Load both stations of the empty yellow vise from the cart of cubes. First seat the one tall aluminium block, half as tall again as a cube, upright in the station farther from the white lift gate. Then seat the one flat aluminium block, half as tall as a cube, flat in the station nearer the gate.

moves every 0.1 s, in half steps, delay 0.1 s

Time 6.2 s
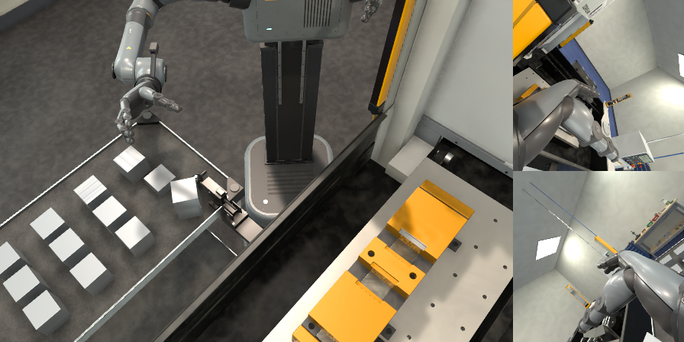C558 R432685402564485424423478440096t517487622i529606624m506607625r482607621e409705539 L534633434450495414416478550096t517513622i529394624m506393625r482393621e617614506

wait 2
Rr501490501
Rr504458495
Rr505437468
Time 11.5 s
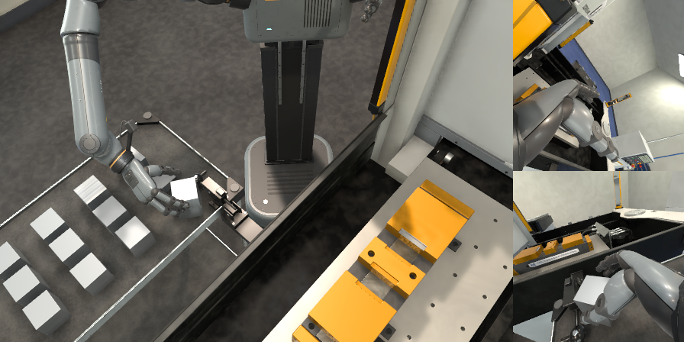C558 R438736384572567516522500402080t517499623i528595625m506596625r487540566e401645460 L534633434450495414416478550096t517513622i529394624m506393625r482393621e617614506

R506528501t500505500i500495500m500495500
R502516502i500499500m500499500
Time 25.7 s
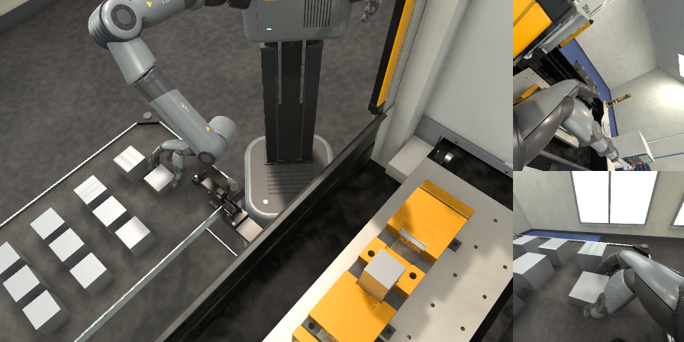C558 R423752406456577453427501568066t517506624i527588625m506589625r487540566e417651438 L534633434450495414416478550096t517513622i529394624m506393625r482393621e617614506

R498500500t500499499i500496500m500497500r500500501
Rt500497499i500499500m500498500
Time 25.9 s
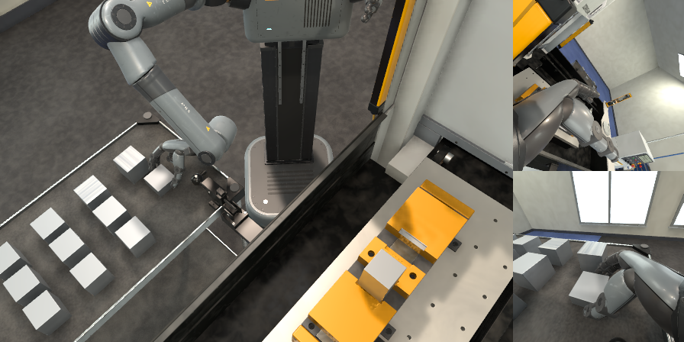C558 R423752406457577453427501568060t517509624i527586625m506586624r487540565e417651438 L534633434450495414416478550096t517513622i529394623m506393625r482393621e617614506

R500500500t500508500i500495500m500495500r500500501
Rt501523498i499489500m500489498r500500497
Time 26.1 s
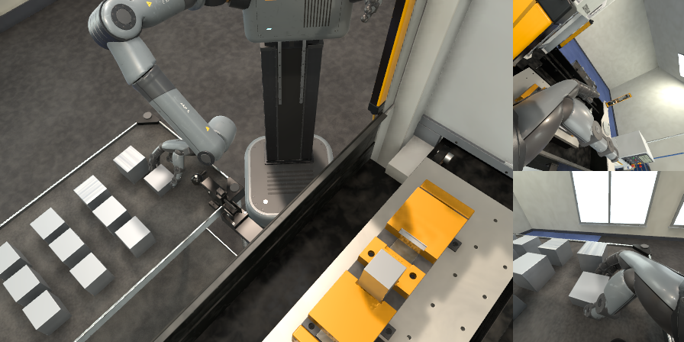C558 R423752406457577453427501568063t517506623i527586625m506586625r487540567e417651438 L534633434450495414416478550096t517513622i529394623m506393625r482393621e617614506

Rt502532495i499484499m500485497
Rt502530495m500485497r500500497
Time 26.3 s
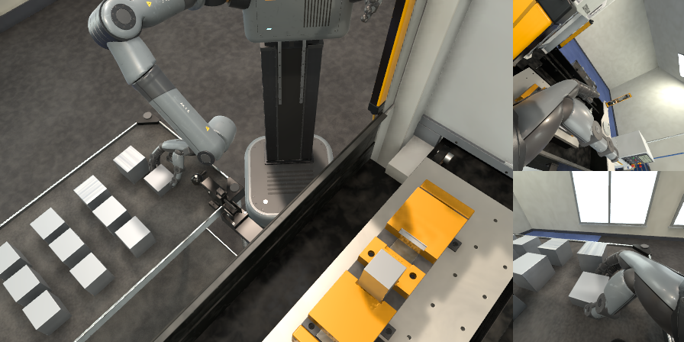C558 R423752406457577453427501568058t517510624i527585625m506585625r487541565e417651438 L534633434450495414416478550096t517513622i529394623m506393625r482393621e617614506

Rt502532494i499482498m500482496r500500497
hold
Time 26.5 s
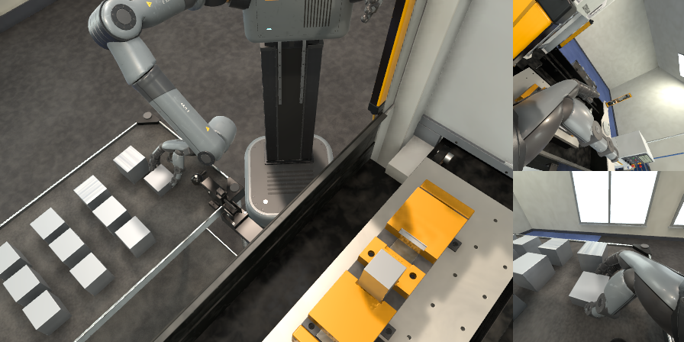C558 R423752406456577453427501568057t516510624i527584625m506584624r487541562e417651438 L534633434450495414416478550096t517513622i529394624m506393625r482393621e617614506

Rr500500497
Rr500500497
hold
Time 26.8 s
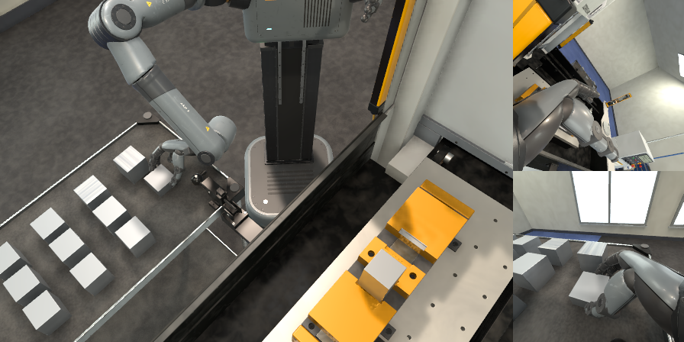C558 R423752406457577452427501568057t516510624i527584625m506584624r487541560e417651438 L534633434450495414416478550096t517513622i529394624m506393625r482393621e617614506

R500498500r500501497
R500486500
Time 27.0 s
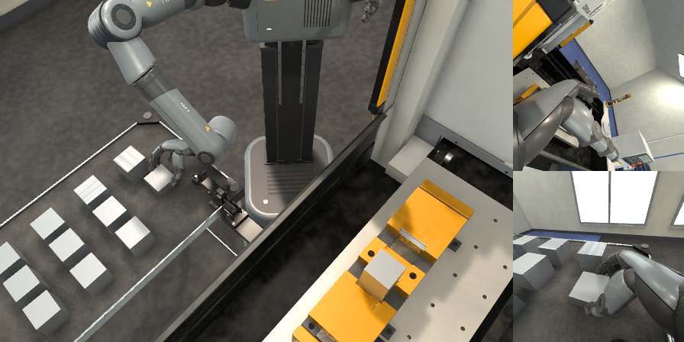C558 R423752406457577452427501568057t516510624i527584625m506584624r487541558e417651438 L534633434450495414416478550096t517513622i529394623m506393625r482393621e617614506

R502472500
R504448499t504532494r500501499
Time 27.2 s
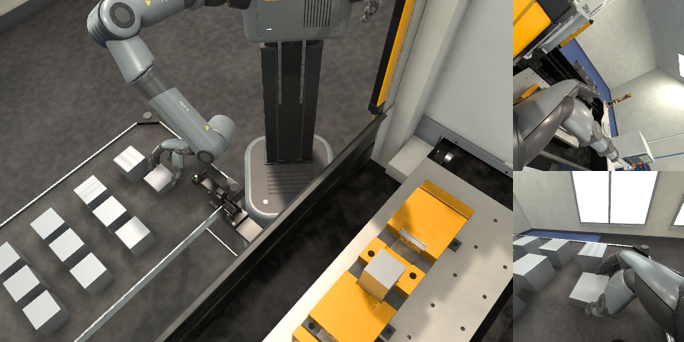C558 R423749406457577453427501568057t515510624i527584625m506584624r487541557e416649440 L534633434450495414416478550096t517513622i529394623m506393625r482393621e617614506

R510428499500496500500
R527412496500488500500
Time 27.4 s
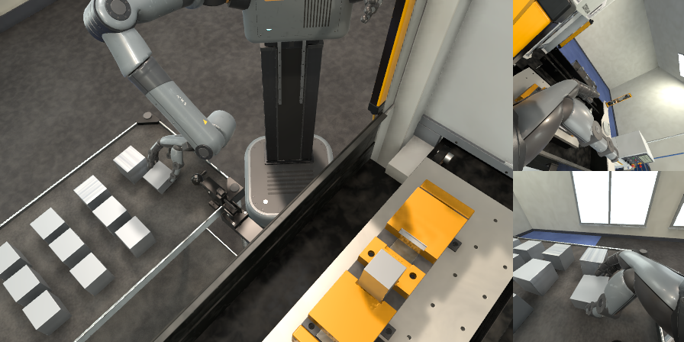C558 R424742406458577452426501567054t516511624i526578625m506585625r487542557e414645443 L534633434450495414416478550096t517513622i529394624m506393625r482393621e617614506

R546408490500482502500i499490499m500480496r500501500
R569422484500474502500
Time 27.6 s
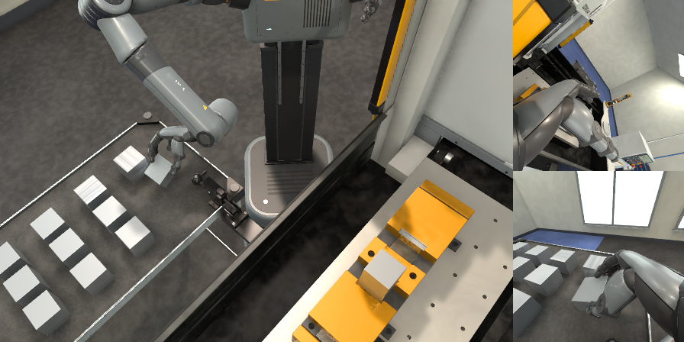C558 R428732405461577449422501562054t516511624i526578625m506585625r486542556e414640445 L534633434450495414416478550096t517513622i529394624m506393625r482393621e617614506

R586442478500466502500e535466485
R597458473500462500500e548470475
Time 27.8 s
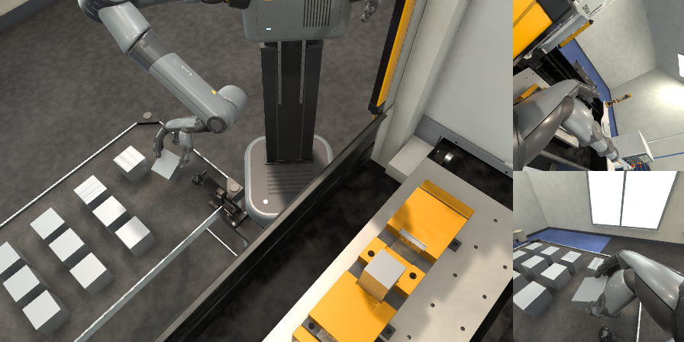C558 R438725403467577445415501552054t516512624i526579625m506585625r486543557e417636444 L534633434450495414416478550096t517513622i529394624m506393625r482393621e617614506

R601468470500462500500
R601476470500464500500
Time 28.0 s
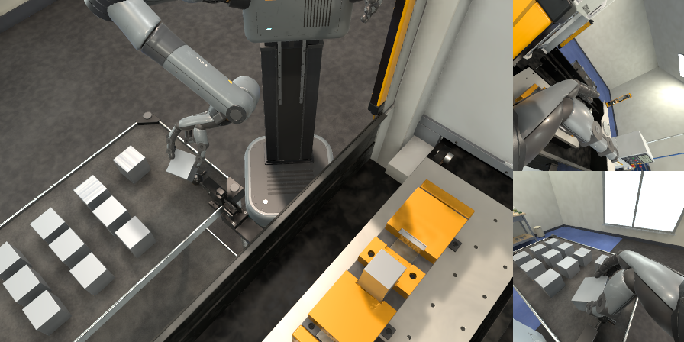C558 R449722399475577441408501540054t516512624i526579625m506585625r486543557e423634441 L534633434450495413416478550096t517513622i529394624m506393625r482393621e617614506

R602480468500464500500
R602482466500464500500
